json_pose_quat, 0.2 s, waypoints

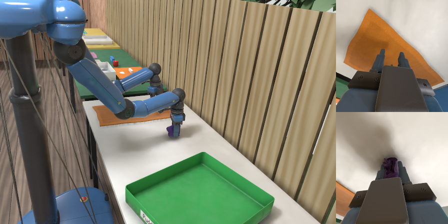R 592 -44 808, 0 0 -100, -13 -99 0, 33. L 555 216 871, 7 0 -100, -82 -56 -6, 40. Base. Camera 86 -1263 1557, 32 85 -43, 95 -32 7
{"right": {"position": [0.592, -0.044, 0.808], "rotation": [0.000, -0.998, 0.066, 0.000], "gripper": 0.033}, "left": {"position": [0.555, 0.216, 0.871], "rotation": [0.017, -0.884, 0.467, -0.033], "gripper": 0.040}, "base": [0.000, 0.000, 0.000]}

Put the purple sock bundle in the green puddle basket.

{"right": {"position": [0.588, -0.052, 0.826], "rotation": [0.002, -0.998, 0.068, -0.006], "gripper": 0.032}, "left": {"position": [0.554, 0.216, 0.871]}}
